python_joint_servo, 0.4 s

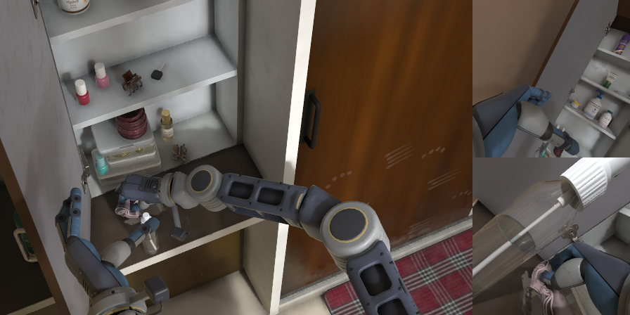R joints 7 96 68 54 -10 13 -79, 871 210 25, 25 40 -88, 41 78 47, 2, tips 17 28 105, 19 45 106, 2 40 105, -11 38 102. L joints 16 -38 -17 139 105 25 -39, 511 232 583, 84 -52 -13, -54 -83 -14, 81, tips 13 10 103, 18 -89 104, 3 -89 105, -11 -90 102. Torso joints 329. Camera -8 227 1404, 55 -16 -82, -27 -96 1
right.servo_j([0.126, 1.680, 1.186, 0.945, -0.177, 0.226, -1.383])
right.gripper.move(0.002)
right.move_thumb(0.017, 0.028, 0.105)
right.move_index(0.019, 0.045, 0.106)
right.move_middle(0.002, 0.040, 0.105)
right.move_ring(-0.011, 0.038, 0.102)
left.servo_j([0.274, -0.658, -0.295, 2.429, 1.831, 0.433, -0.680])
left.gripper.move(0.081)
left.move_thumb(0.013, 0.010, 0.103)
left.move_index(0.018, -0.089, 0.104)
left.move_middle(0.003, -0.089, 0.105)
left.move_ring(-0.011, -0.090, 0.102)
torso.move(0.329)

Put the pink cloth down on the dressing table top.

right.servo_j([0.229, 1.659, 1.167, 1.132, -0.188, 0.143, -1.384])
right.gripper.move(0.000)
right.move_thumb(0.017, 0.063, 0.086)
right.move_index(0.014, 0.020, 0.093)
right.move_middle(0.005, 0.031, 0.100)
right.move_ring(-0.010, 0.038, 0.102)
left.servo_j([0.274, -0.659, -0.295, 2.428, 1.829, 0.432, -0.679])
